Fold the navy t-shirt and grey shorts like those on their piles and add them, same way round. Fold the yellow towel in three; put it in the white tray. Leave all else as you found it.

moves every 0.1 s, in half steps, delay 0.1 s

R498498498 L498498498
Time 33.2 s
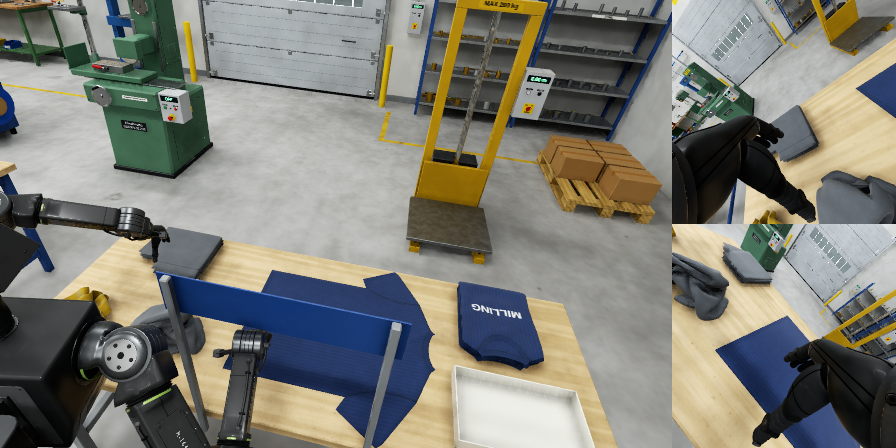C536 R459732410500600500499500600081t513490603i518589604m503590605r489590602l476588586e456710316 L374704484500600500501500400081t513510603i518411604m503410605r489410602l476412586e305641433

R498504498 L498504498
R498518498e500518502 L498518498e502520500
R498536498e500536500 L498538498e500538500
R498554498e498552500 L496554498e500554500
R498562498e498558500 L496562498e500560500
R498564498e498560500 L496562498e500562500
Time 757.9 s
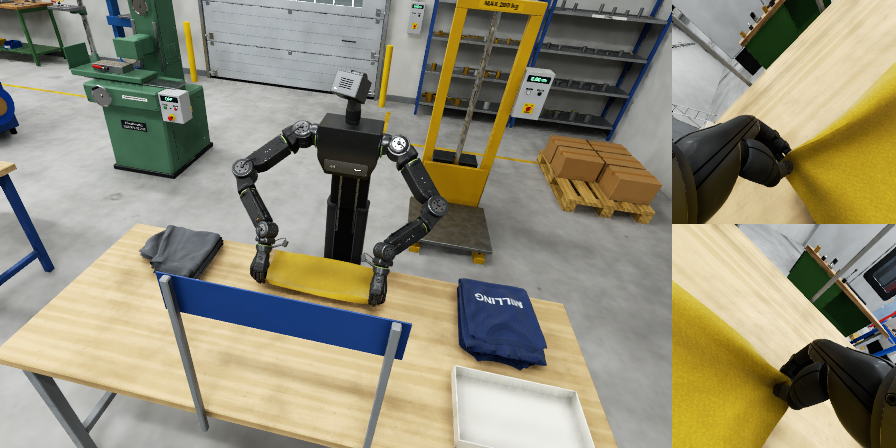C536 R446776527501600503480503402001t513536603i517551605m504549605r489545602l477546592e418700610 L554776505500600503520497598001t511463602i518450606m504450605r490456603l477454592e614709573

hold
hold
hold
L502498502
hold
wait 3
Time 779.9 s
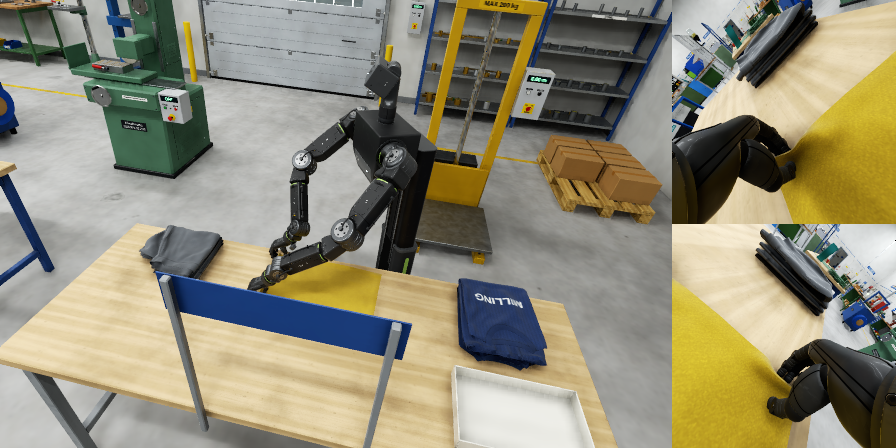C536 R456786573503600499402504521025t512520604i518558605m504558605r490558602l476559591e479693627 L443787517503600499598497479007t514464600i517447603m504443604r490442602l477441592e525699509

R512502501t501502501i500495500m500495500r500495500l500495500 L512502499t500493498i500507499m500505500r500505500l500505500
R512504501t501502501i500495500m500495500 L514502499t500493498i500508498m500504500r500504500l500504500
R510504501t500503501i500495500m500495500r500495500l501495500 Lt500492497i499509498m500504500r500504500l500503500
R510504501i500495500m500495500 L512504501i499510497m500504499r500503500l500503500
Rt500502501i500494500m500495500r500495500l500495500 Lt500491496m500504499r500503500
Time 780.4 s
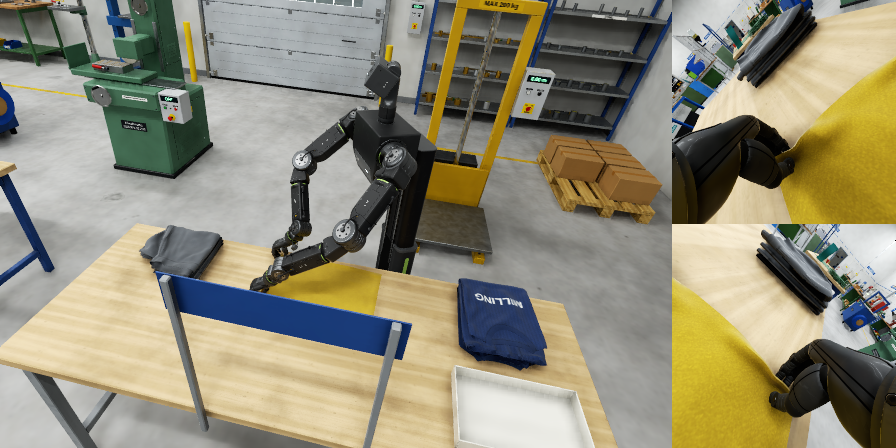C536 R457786573503600499402504521012t513527604i518552606m504551605r490551602l477552591e479693627 L444787517503600499598497479002t515462600i517447604m504449604r490450602l477448592e526699508

Rt500503501i500493500m500495500r500495500l500496500 Li500511497l500502500
R504504502t500504500i500492499m500494499r500495500l500496500 Lm500503499
Rt500506500i500490498m500494499r500495500l500495500 Lr500501500l500501500
Rt501507499i499494498m500494499r500495500l500495500 L506504501t500490496i500511497m500504499r500501500l500501500
R502504502t501502500m500495500r500494500l500495500 Ll500501500
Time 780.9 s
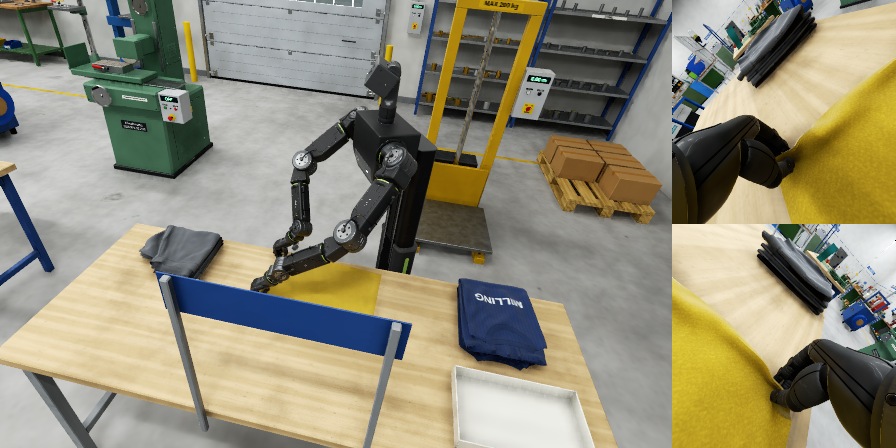C536 R458786573503600499402504521004t511529605i519546607m504545606r489543602l477545592e479693627 L445787517502600500598498480001t515462601i517448605m504450604r490452602l477450592e526699508

Ri499497499m500494499l500495500 Li499512496r500501500l500501500
Rt502508498i500495499m500498499l500497500 Lt500489495m500505499r500502500l500502500
Rt502517495i499490497m500496497 L506504501
Rt503525490i499486494m500494496 Li500512496
Rt504528488i498485493m501492495 Lt501488495i500513496
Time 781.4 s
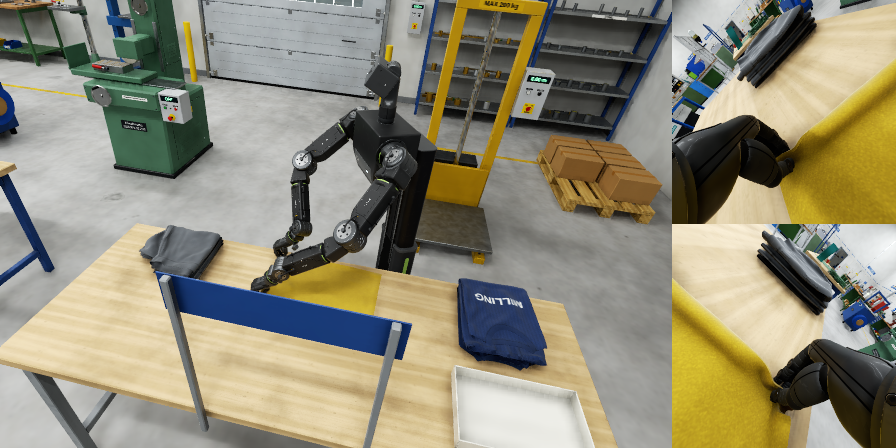C536 R458786573504600499402504521002t511530605i518544606m503544606r489538603l477540592e479693627 L445787517502600500598497479000t514462601i517448605m503451604r490454602l477453592e526699508

Ri498486494
hold
Rm500491496 L506504501m500505498r500501500l500501500
Lt501487494i500514495
hold
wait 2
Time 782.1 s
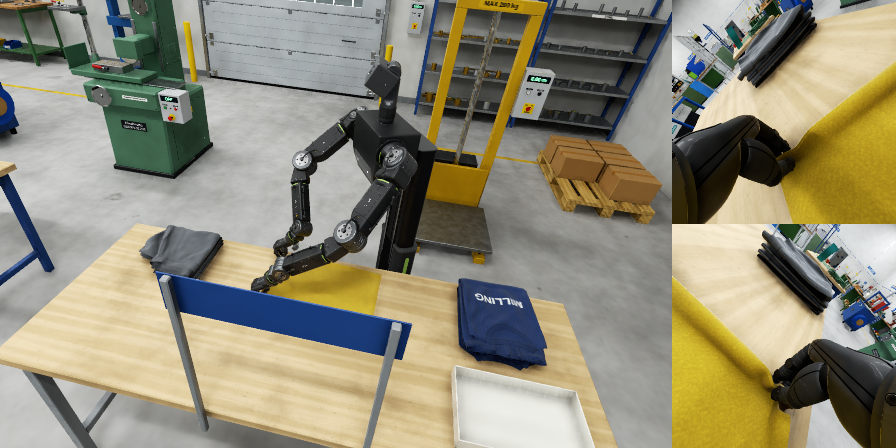C536 R458786573504600499402504521000t512531605i523541605m504544606r489539603l477540592e479693627 L445786516503600499598497480000t515462602i519449605m503452604r490455602l476454592e527699507

R502498504500500502500 L506498503
R502492502502500504500 L506490503500500500500
R504482502501500506500 L508480503500500504500
R508472503503498508500 L510468503501500506500r500501500
R512464503503498510500m500490495 L514458501501500510500
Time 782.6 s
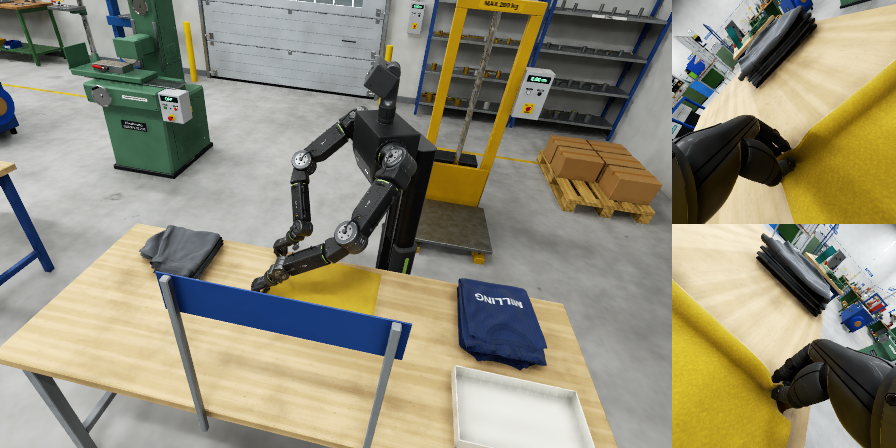C536 R458784573501600500402501520000t512532605i523541605m504545606r489538603l477540592e479692628 L446785516501600500598498480000t515462602i519449605m503452605r490456602l476454592e529698505

R514458503503498512500 L518454504503500510500
R518458502503500514500 L522454502503500512500
R522460500503500514500e489476485 L524456502503500514500
R526460496503500514500e490454459 L526458500503500514500
R530462497503500514500e489432437 L530460499503500514500
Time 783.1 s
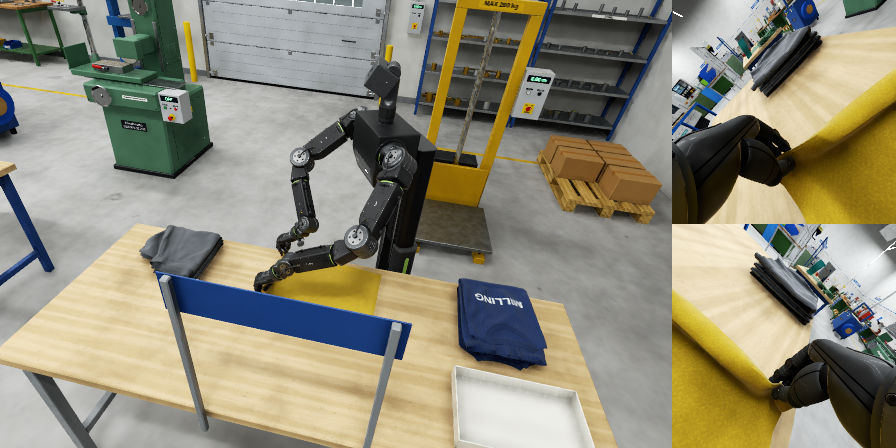C536 R461776573492600501402492520000t512532605i523541605m505545606r489538603l477540592e476688626 L449776516493600501598507480000t515462602i519449605m503452605r490456602l476454592e538697497

R530464499503500514500e497426423 L532462499503500514500
R530468501503502512500e505430424 L534468499503500512500
R526472500503502510500e512444433 L530472499503500510500
R520478502503502508500e515460445 L524478500501500508500
R514486501e511474465 L516486501501500506500l500501500
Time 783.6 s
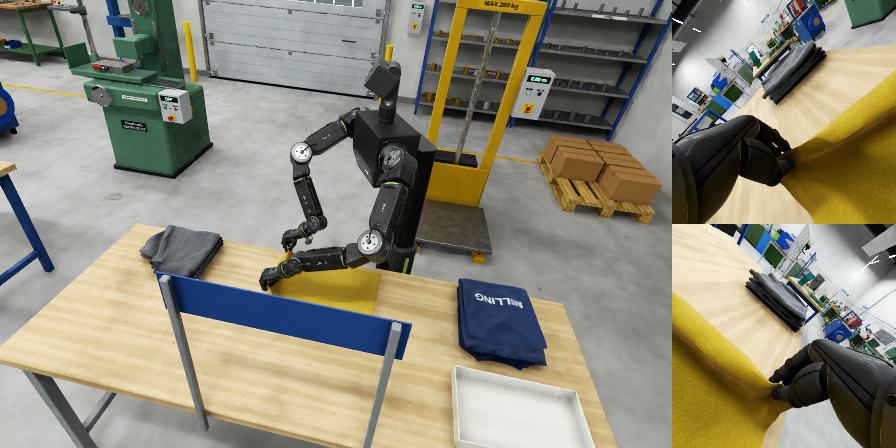C536 R466770572484599503403484520000t512532605i523541605m505545607r489538603l477540592e476676613 L454770515485599503597515480000t515462602i519449606m503452605r490456602l476454592e547696492

hold
hold
hold
hold
B497502500
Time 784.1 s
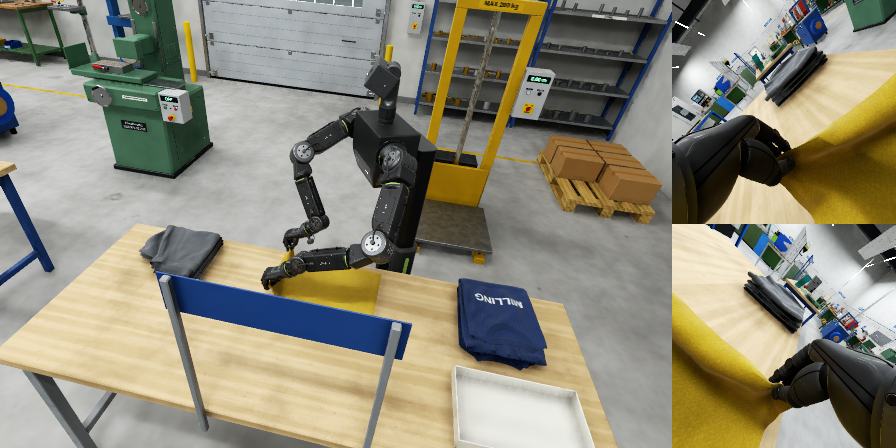C536 R467770572483598504404483520000t512533605i523541605m505545607r489538603l477540592e477674611 L455770515484599503597517480000t515462602i519449606m503452605r490456602l476455592e549696492

B487507500
B474514500
B461520499
B452525499
B447528499
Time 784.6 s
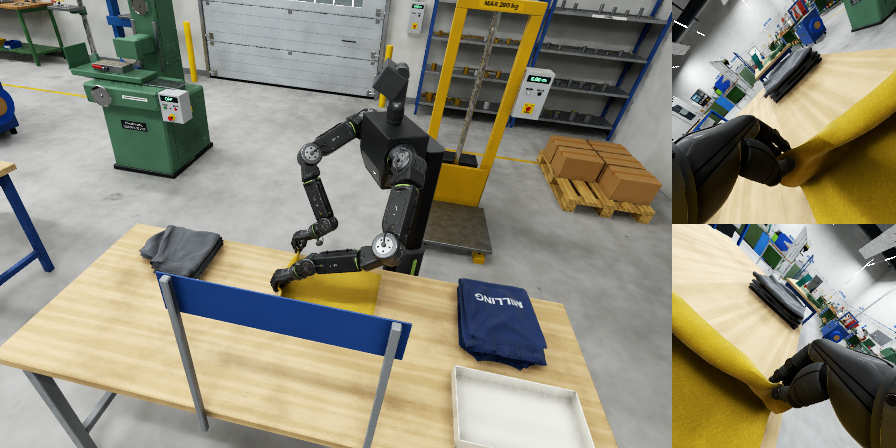C536 R483770569483599504404483520000t512533605i523541605m505545607r489538603l477540592e493674608 L471770512484599503597516480000t515462602i519449606m503452605r490456602l476455592e565696488

B448528500
B453526500
B461521500
B473514499
B487506500
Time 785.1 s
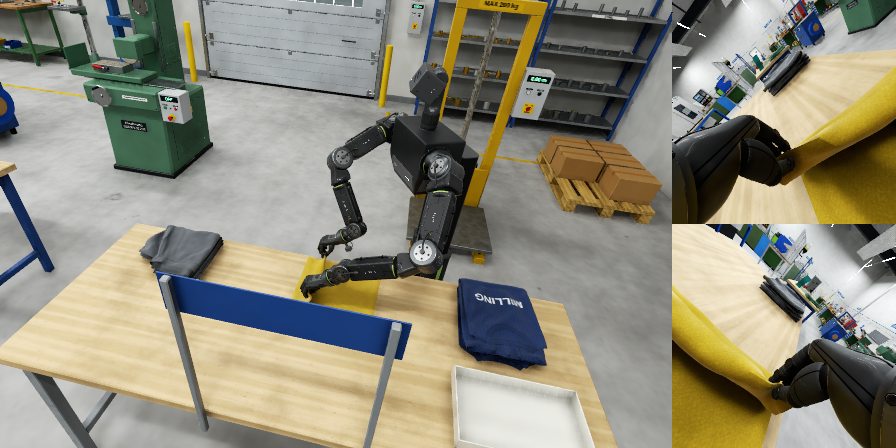C536 R508769563483598504404482520000t512533605i523541605m505545607r489538603l477540592e518674603 L496769507483599504596517480000t515462602i519449606m503452605r490456602l476455592e588696484

hold
hold
hold
hold
hold
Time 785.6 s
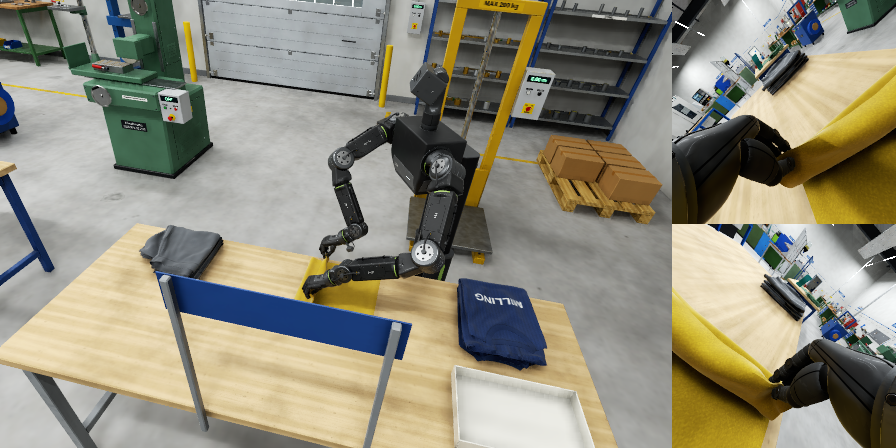C536 R508770564483599504404483520000t512533605i523541605m505545607r489538603l477540592e518674602 L495770507484599503597516480000t515462602i519449606m503452605r490456602l476455592e590696483

hold
hold
hold
hold
hold
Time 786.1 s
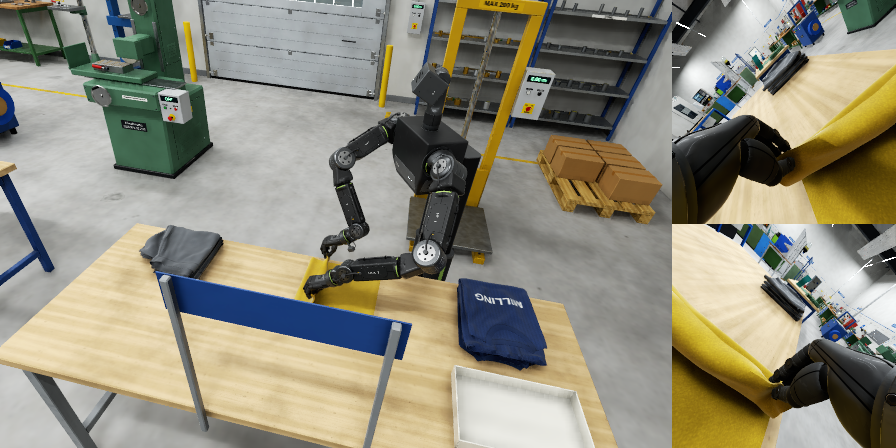C536 R508770564483599504404483520000t512533605i523541605m505545607r489538603l477540592e519674602 L496770507484599503597516480000t515462602i519449606m503452605r490456602l476455592e590696483

hold
R506502503 L506502503500500502500
R510506505500498502500 L510506503500500504500
R514514505500496502500 L514514501501500506500
R517520508500494502500 L518520500501500508500
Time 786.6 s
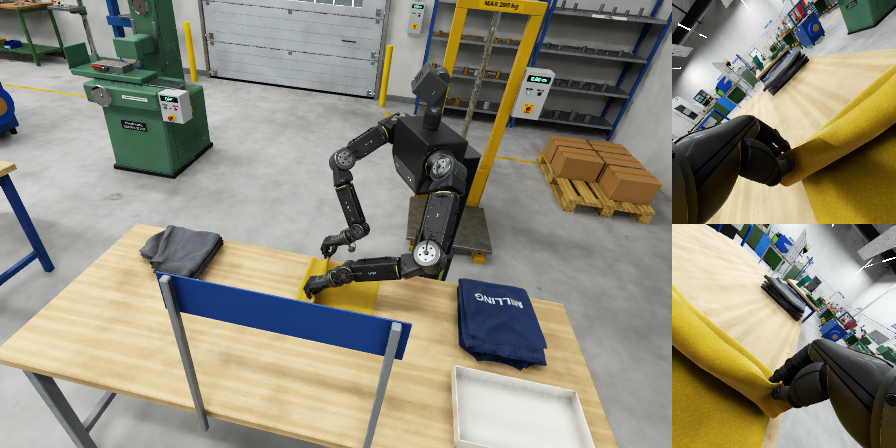C536 R509771564482598504404482519000t512533605i523541605m505545607r489538603l477540592e519675602 L497771507482598504596518480000t515462601i519449606m503452605r490456602l476455592e591697483

R522526506500492502500 L520526500501500510500m500505498
R522530506500490502500 L522532500503500512500
R520534504500490504500 L520534500503500512500
R520536504500492504500 L520536500503500512500i498514495m501505498
R516536503500492504500e518536506 L516536501501500512500
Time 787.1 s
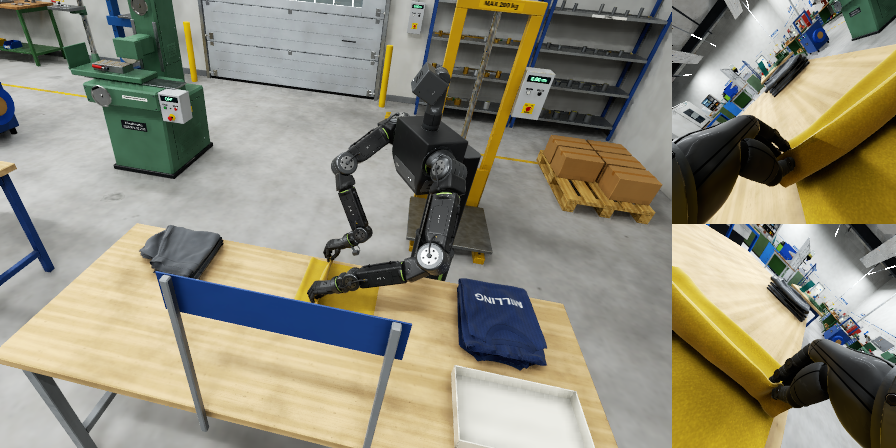C536 R513777564481598503403480514000t512533605i523541605m505545607r489538603l477540592e522680602 L500777506475597506595525480000t515462601i519449606m503452605r490456602l476455592e595701486

R514532503500492502500e515538509 L514534501501500510500
R512528503e513534509 L510528503501500508500
R508522503500496502500e511526509 L508520501499500506500
L506512503
hold
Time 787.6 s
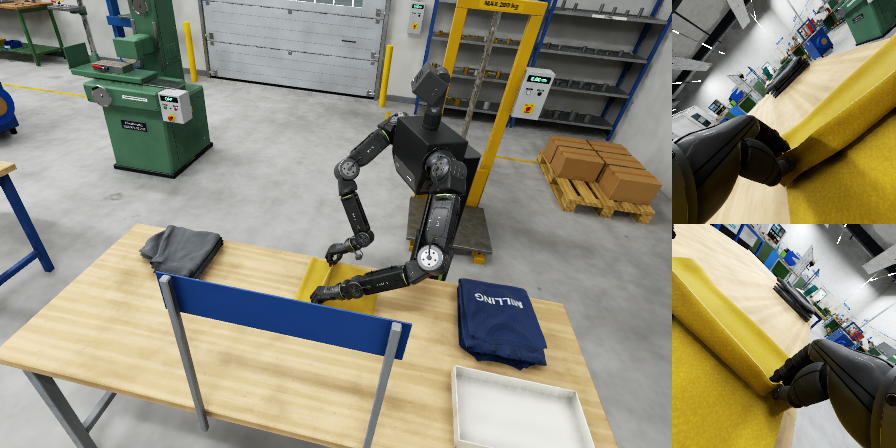C536 R514782564479598502403479510000t512533605i523541605m505545607r489538603l477540592e525686603 L502782506470595506593531480000t515462602i518449606m503452605r490456602l476455592e596704489

hold
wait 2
R500494504 L500494502
R500488504500498498500 L500488502
R496480504 L498478502
R493476505e484474501 L496474504500498500500
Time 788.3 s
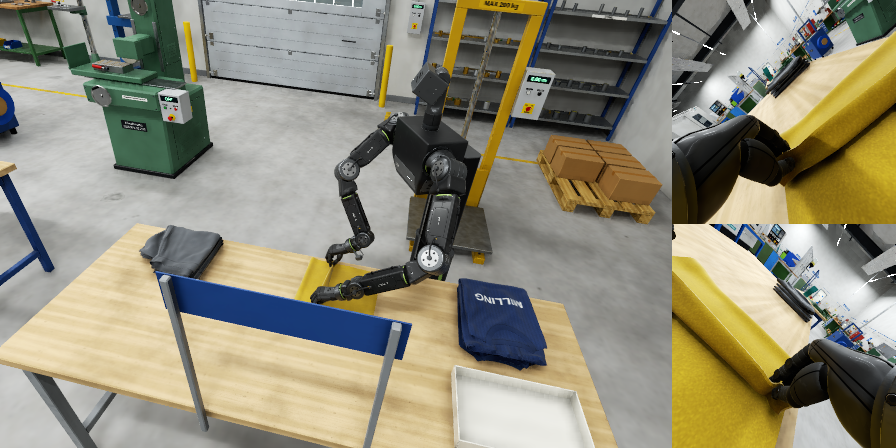C536 R514781564479598502403479510000t512533605i523541605m505545607r489538603l477540592e524685603 L502782506470595506593531480000t515462602i518449606m503452605r490456602l476455592e596704489

R492474505500500498500e482474502 L492472503
R487476507498500498500e481478508 L488476505
R481484506e482490517 L481484506502500502500
R473492508500500500500e486498521 L475490508502500504500
R471498510e488506525 L471496508501500506500
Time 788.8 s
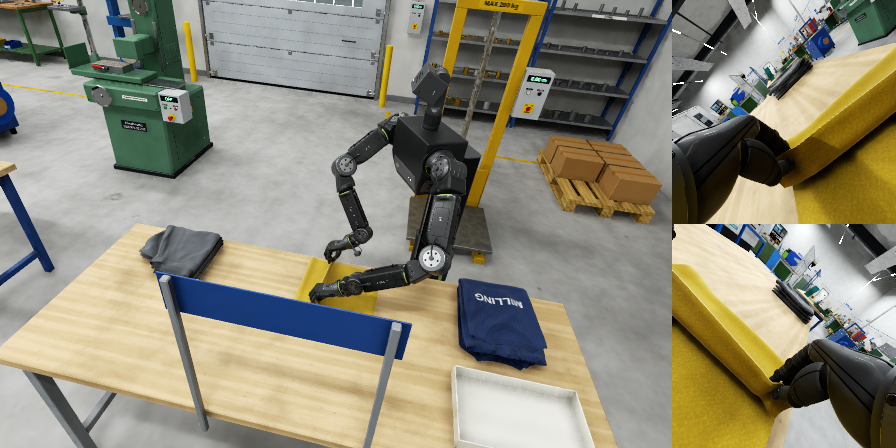C536 R512777565481598502402481509000t512533605i523541605m505545607r489538603l477540592e520682605 L499777507470595506593531481000t515462602i518449606m503452605r490456602l476455592e595703488

R471502510500500502500e492510521 L471500508501500506500
R479506508500500504500e498516518 L479506506501500506500
R490512505e505522514 L490510505499500506500
R498518504500500504500e509528511 L500516504499500506500
R504522502e513530507 L506522503499500506500
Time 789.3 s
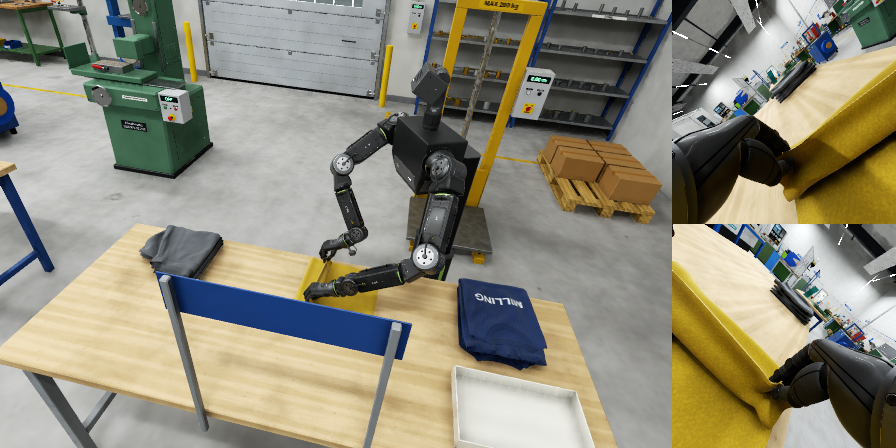C536 R507779566479598502403479509000t512533605i523541605m505545607r489538603l477540592e520685609 L495779508466594507592535481000t515462602i518449606m503452605r490456602l476455592e592704490

R506522503e514528505 L508522501
R506520503500500502500e514526505 L508520501502500504500
R504514502 Lt500487494
hold
hold
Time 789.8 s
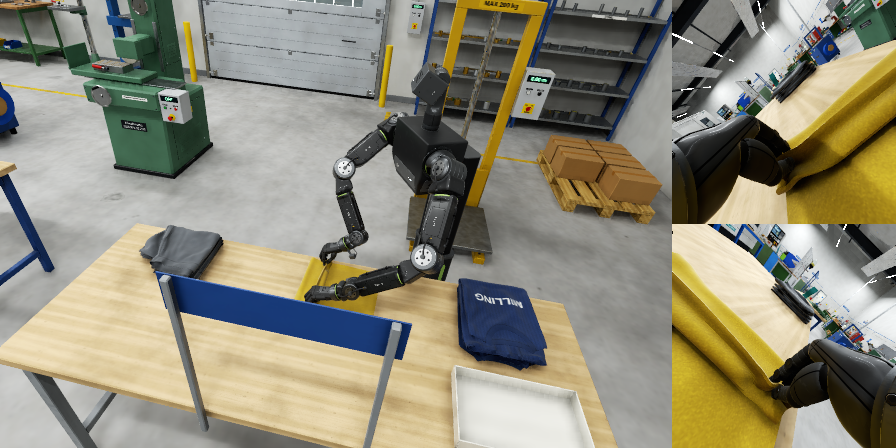C536 R508782566478598502403478510000t512533605i523541605m505545607r489538603l477540592e522689610 L496782507463593508591538482000t515462602i518449606m503452605r490456602l476455592e591706492

hold
R500494502 L498492502498500500500
R498486504 L496486504498500498500
R492476503500502498500e486476499 L490476503498500496500
R488468505e480468498 L486468505499500494500
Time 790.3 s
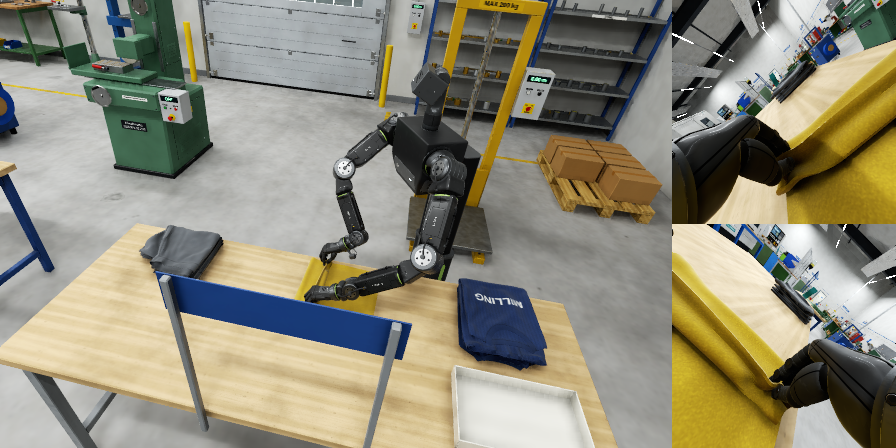C536 R507781566478598502403478510000t512533605i523541605m505545607r489538603l477540592e521688610 L495781507464593507591537481000t515462602i518449606m503452605r490456602l476455592e591706491

R481464506500504496500e476462502 L481462506497500492500
R477460506500504496500e473460510 L477458508497500492500
R473458508498504496500 L473458508497500492500
R471460508498504496500 L469458509497500492500
R467462509e476474526 L467460509497500492500
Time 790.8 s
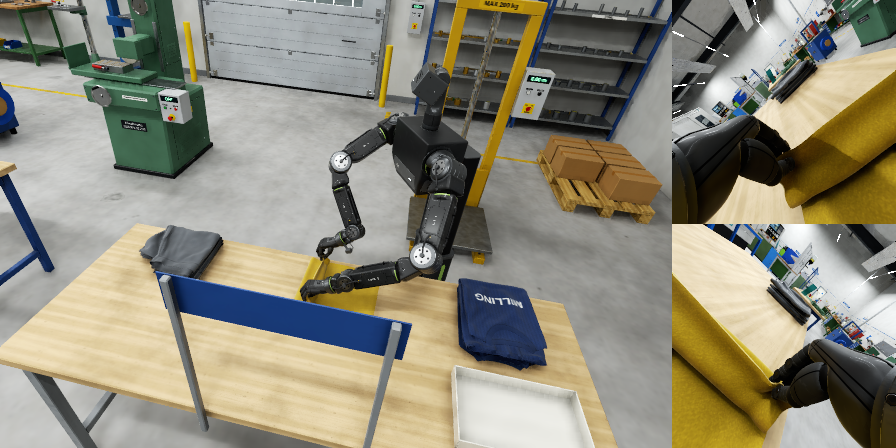C536 R503774567481598502403481512000t512533605i523541605m505545607r489538603l477540592e516681612 L490774508469595506593531481000t515462602i518449606m503452605r490456602l476455592e588702489

R465462509e475476532 L465460511499500492500
R463464511500500498500 L463462511499500492500
R459468510 L461464511499500492500
R457472512500500498500 L459470512
R457478510500500498500 L457476512499500494500t500486494
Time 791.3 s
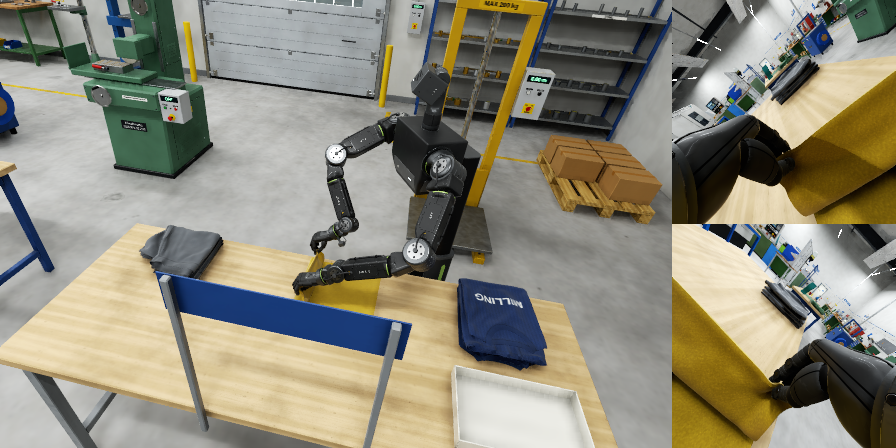C536 R495768568482598502402482513000t512533605i523541605m505545607r489538603l477540592e512677617 L483768510475597505595526481000t515462602i518449606m503453605r490456602l476455592e581698488

R455482512500500496500e486488527 L455480512499500494500
R455486512498500496500e487498533 L455484512499500494500r500501500
R455488512498500496500e489500533 L455486510i499515495m500505498l500501500
R459492512 L457490512498500496500
R465494511 L465492509
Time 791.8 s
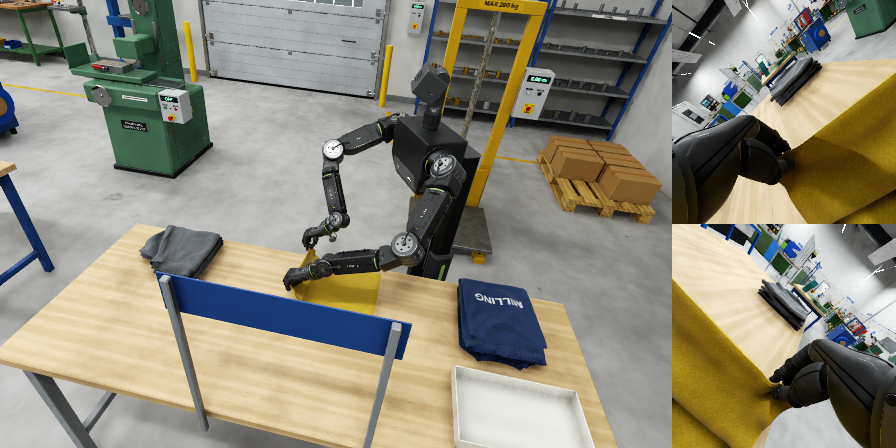C536 R486765570485599502402485513000t512533605i523541605m505545607r489538603l477540592e509675622 L474765512478597504596522480000t515462602i519449606m503452605r490457602l476456592e571694491

R473496508500500498500e496502518 L473494510498500498500t500485493m501506497
Li498515494r500501500
hold
L500498502
hold
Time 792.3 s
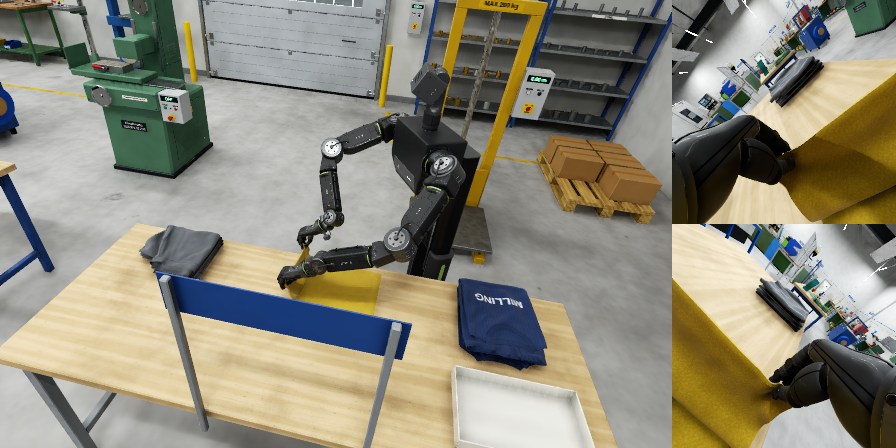C536 R483765571486599502402486513000t512533605i523541605m505545607r489538603l477540592e509675625 L470765512479598504596521480000t515462602i518449606m504453605r490458602l476456592e567693493

hold
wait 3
R506500503498498500500 L508498503
R512502501 L514500501500500502500
R520504500500498502500 L524504500502500504500
R528506498500498502500 L530506499501500506500
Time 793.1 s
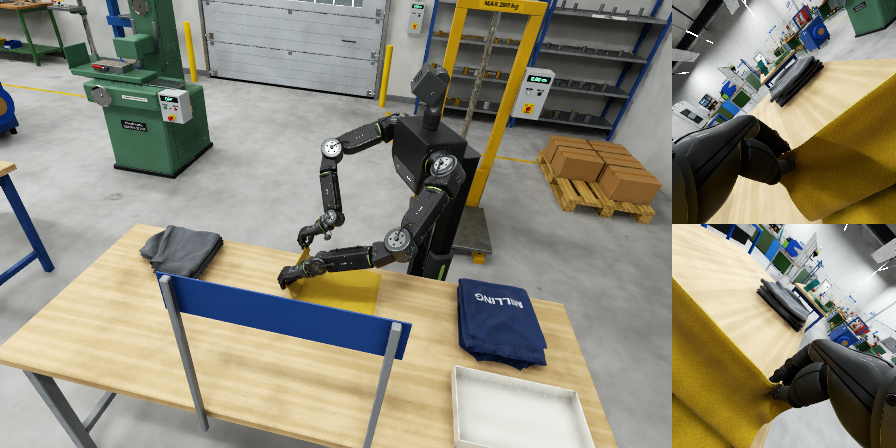C536 R484765571486599502402486513000t512533605i523541605m505545607r489538603l477540592e509676625 L472765512479598504596522480000t515462602i518449606m504453605r490458602l476456592e569694492

R534510497500496504500 L536508497501500508500
R537512495500496504500 L541512496503500508500
R539514495500496504500 L543512496503500508500
R539516495500496504500 L543514496503500510500
R541518496 L543516496
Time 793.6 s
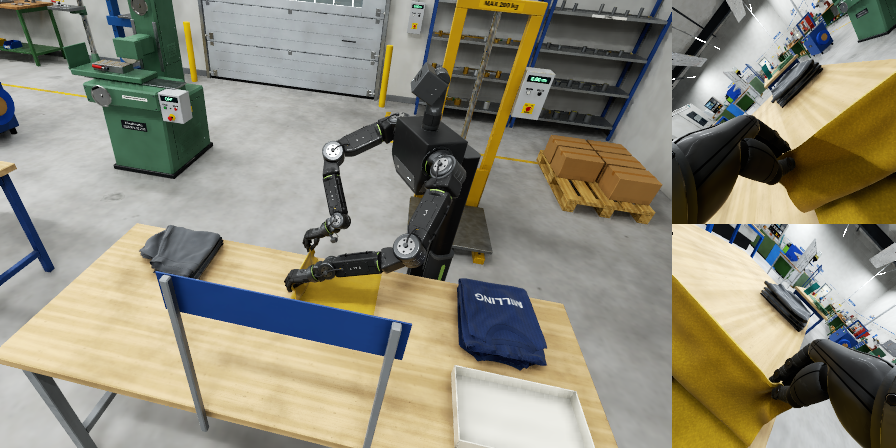C536 R491767569483599501402483510000t512533605i523541605m505545607r489538603l477540592e511679623 L478767511473596506594527481000t515462602i518449606m504453605r490458602l476456592e577697490

R541518496500498504500 L541518496501500506500
R541520496e516516477 L541520496
R539522495500500504500e517510469 L539520495500500504500
R537522495502500504500e519508462 L539522495500500504500
R537524495502500504500e520508460 L537524495499500506500
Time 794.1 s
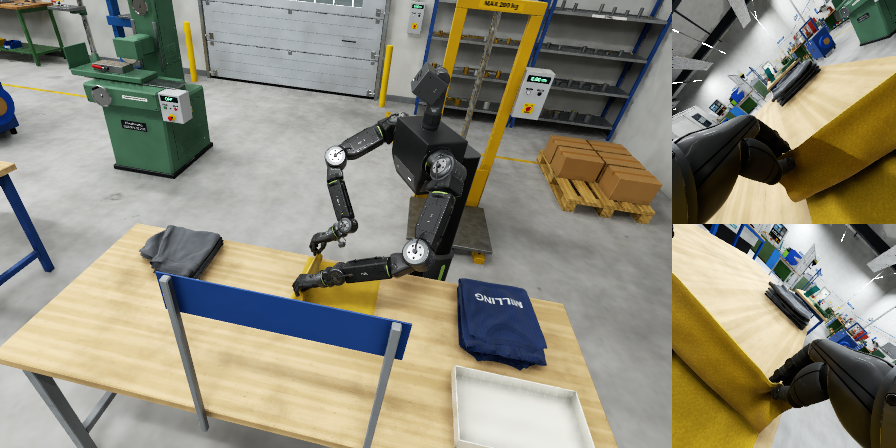C536 R498772568481598501402481510000t512533605i523541605m505545607r489538603l477540592e514682618 L486771510470595506593531481000t515462602i518449606m504453605r490458602l476456592e584701489

R535524495502500504500e521510464 L534526497
R530528497500500504500e523514468 L532528497502500504500
R528530498e524520474 L530530497
R528532496e524524478 L528530496
R524532498500500502500 L524530498500500502500
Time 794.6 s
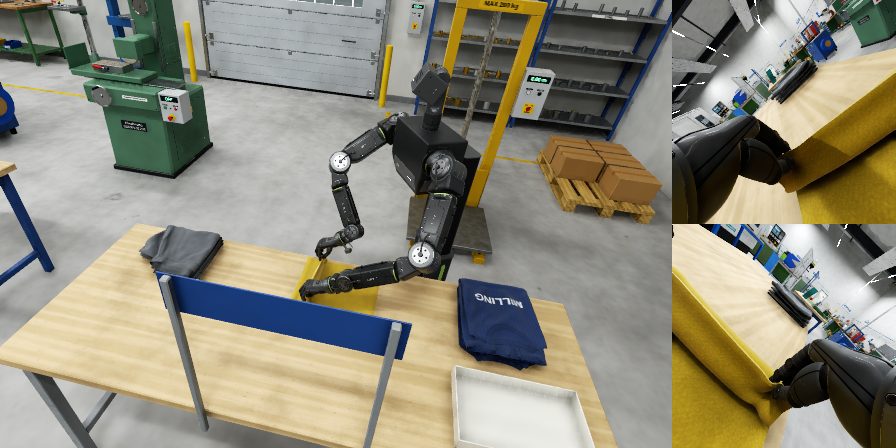C536 R504777567479598502403479509000t512533605i523541605m505545607r489538603l477540592e518685612 L492777508468594507593533481000t515462602i518449606m504453605r490458602l476456592e589703490

R522530498 L522530500
R518524500 L518526500
R514518499 L514520501500500502500
R510512501
hold
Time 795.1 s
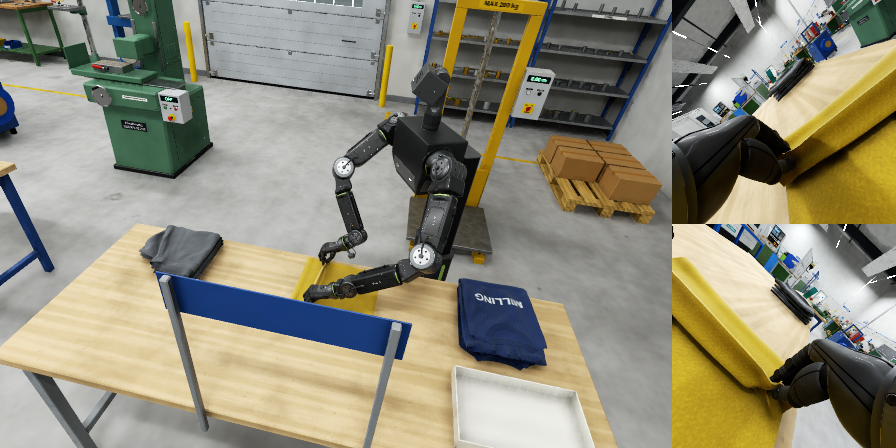C536 R507782566478598502403478509000t512533605i523541605m505545607r489538603l477540592e521689611 L495782508467594507592534481000t515462602i518449606m504453605r490458602l476456592e590705491

hold
L502500502
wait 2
Rt503525489m499490495e501508508 L502498502498500496500t500486493
R502498502500500498500t502520492i494492496m499492496r500502500l500502500 L502498500497500492500t500491496i499512496m500504498r500498500l500498500
R504498502501500494500t501506497i495501499m499501498r500505499l499507501e496508518 L504498500495502484500t498505501i499502499m499496500r500493500l500492501
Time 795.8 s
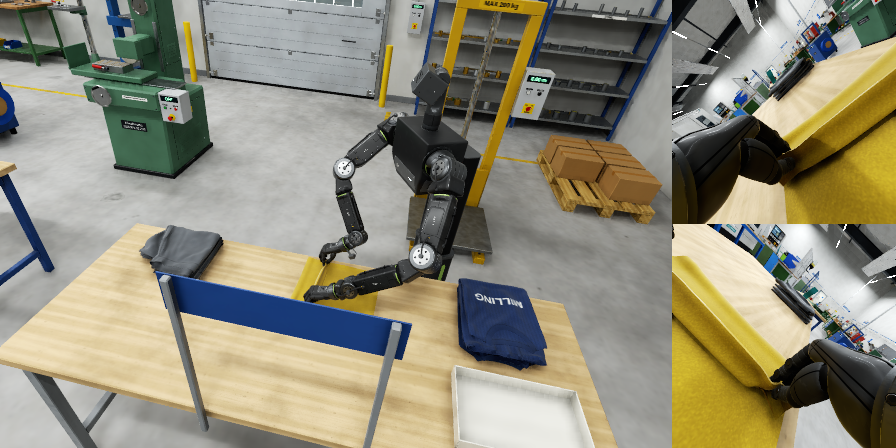C536 R507782566478598502403478510000t512533605i523541605m504545607r489538602l477540592e522690611 L495783508468594507592533481000t515462602i518449606m504453605r490458602l476456592e590705491

R508500501499500490500t501491499i496513500m500509498r500515500l500516500e494506520 L506498499496502478500t498520502i499490499m500488500r500484500l501484501
R514500501499500486500t502483500i498517500m500514499r499520501l500519500e494508522 L512498499494500473500t498522502i500489499m500487500r500482500l500485500
R518500500497500484500t502494501i498506500m500503500r500505500l501503499e494508522 L518498498494500473500t498508501i500499499m500499500r500497500l501498499
R522500498499500484500t501498500i499502499m500501500r500502500l501502500e496506520 L524498498496500478500t499503500i501500500m500499500r500498500l500498499
R524500498499500488500t500497500i500503500m500504500r501505499l501505500e501512516 L524498498497500484500t500504500i500495500m500495500r500494500l500493500
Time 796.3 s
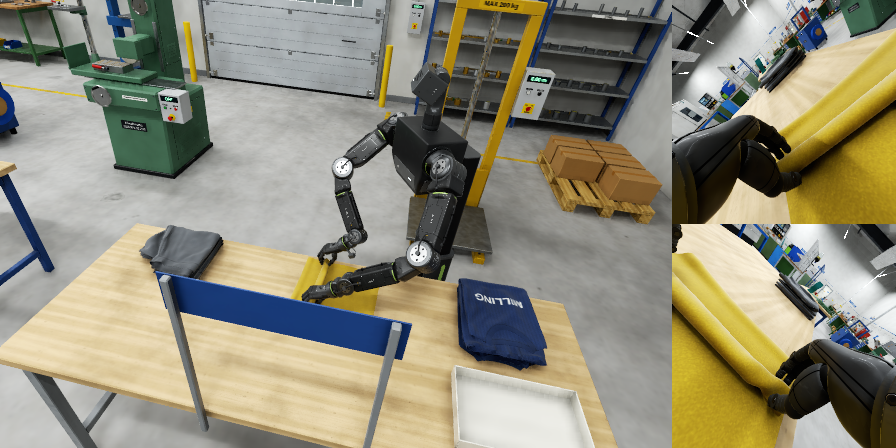C536 R509783565486599501401486510020t513522605i517555606m503554605r489553603l476555592e521691615 L497783507482598504596519480024t512480604i518443605m503443605r490443602l477442592e586700488

R524500496499500492500t500492500i500509500m500510500r501509500l500510500e505514512 L526498500497500490500t500506500
R524500496r500509500l500509500e507514509 L526498498499500494500m500495500
R526500498498500496500e506508501 L526498498498500496500
R526500498e505502494 L526500498498500496500
R526500498498498496500e503498490 L526500498498500496500
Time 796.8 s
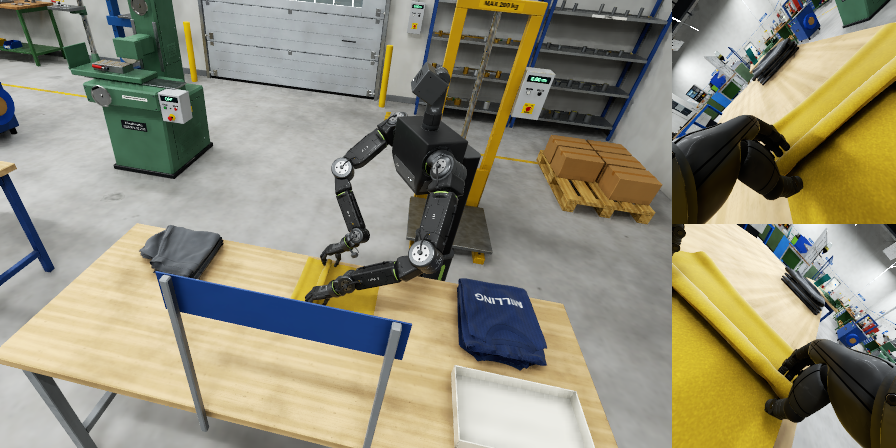C536 R514783565491600501401491510035t513516605i517563605m503564605r489563602l477566592e522693617 L502783506488599502597512480036t512485604i518436605m503436605r490436602l477434592e589699486

R524500496500498496500e503496488 L526498498498500496500
R524498496500498496500e501494488 L524498498500500496500
R524498496500500496500e503494486 L526498498500500496500
R524498498498500496500e501494488 L526498498500500496500
R526500498498500496500e503496488 L526498496498500496500
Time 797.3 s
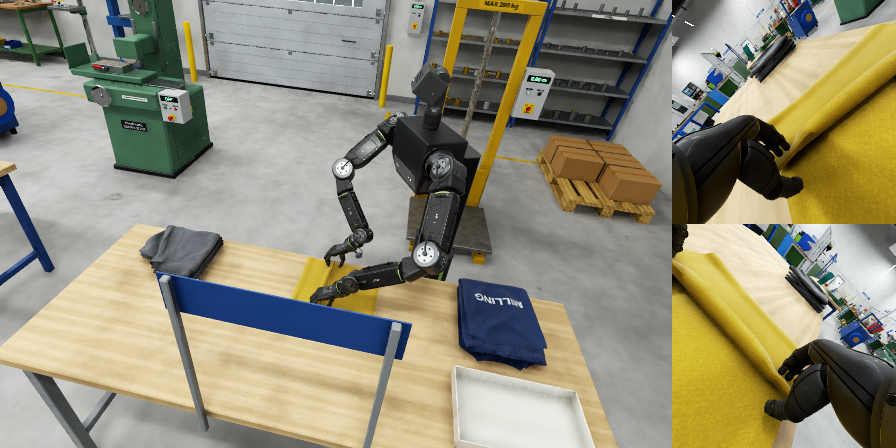C536 R519783563494600501401494509036t513515605i517564605m503564605r489564602l477566592e522693614 L507783505491600502597509480036t512485604i518436605m503436605r490436602l477434592e592698484

R526500498498498496500e503496488 L526498498498500496500
R526500498500498496500e505498488 L526498498498500496500
R524500498500500496500e505498488 L524500498
R522500498500500496500e505498490 L522500498500500496500
R518498498e503498492 L518498500
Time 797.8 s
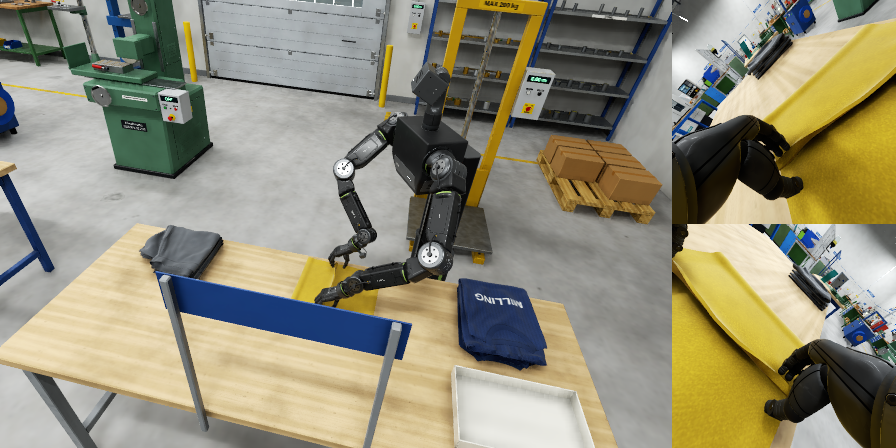C536 R524783563496600500400496508036t513515605i517564605m503564605r489564602l477566592e523692612 L511783504493600501598507480036t512485604i518436605m503436605r490436602l477434592e595697483

R514498499e503498494 L516498499
R510498501500500498500
hold
hold
Ri501499500
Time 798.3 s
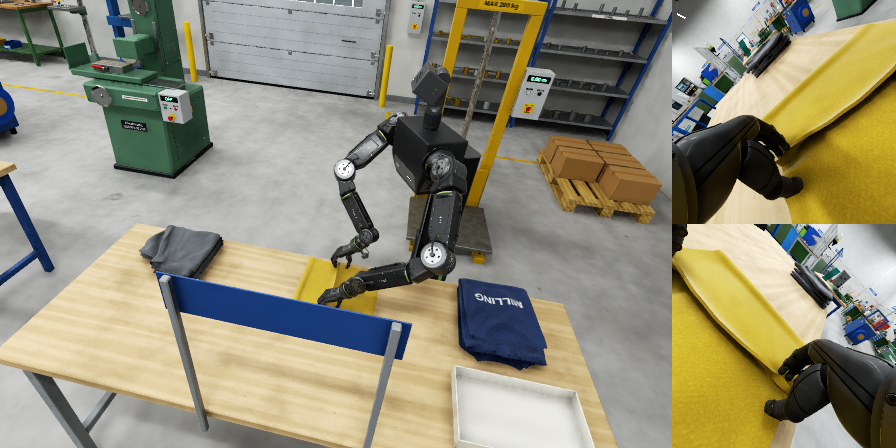C536 R526783562498600500400498508036t513515605i518564605m503564605r489564602l477566592e523692611 L514783504495600501598506480036t512485604i518436605m503436605r490436602l477434592e596696482

hold
Li500501500
hold
R500494500t500496500i500504500m500504500r500504500l500504500 L502492502498500498500t500504500i500496500m500496500r500496500l500496500
R500484500i500505500m500505500e491480491 L502482502i500495500
R500468500498502498500m500503500e483464484 L500466504498500496500i500495500
R500452500e474440480 L498452504499500494500i500499500
R496440504498504496500t500496500i499503500m500503500r500504500l500504500e470434481 L495440506497500492500t501504500i500496500m500496500r500496500l500496500
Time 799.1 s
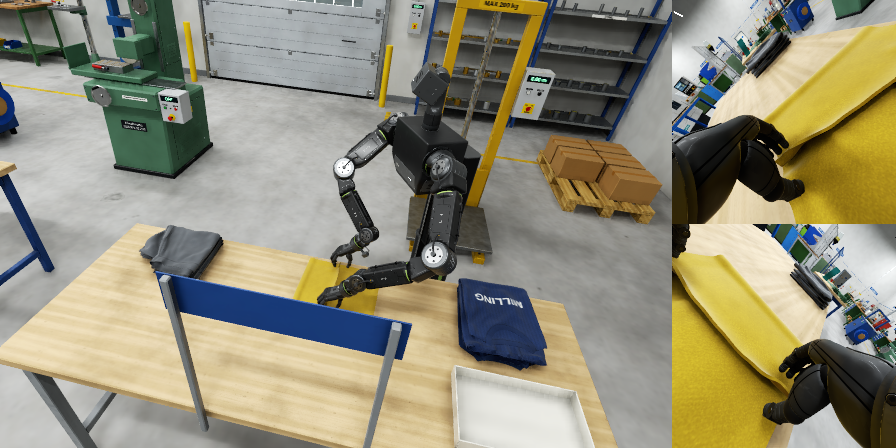C536 R526779562498600500400498509044t513512605i518568605m503568605r489567602l477570592e521687610 L514779504496600501598504480044t512489604i518432605m503432605r490432602l477430592e597694480

R490436505500504496500t500495500i499503500r500505500e469432487 L489436507497500490500i500497500r500496500
R477436508500506496500m500503500 L477434510
R459438510501506494500t500498500 L459438514499500494500t500502500
R441444513501506494500l500502499e462464545 L440444519499500494500
R425452513501506494500e463472555 L426452522
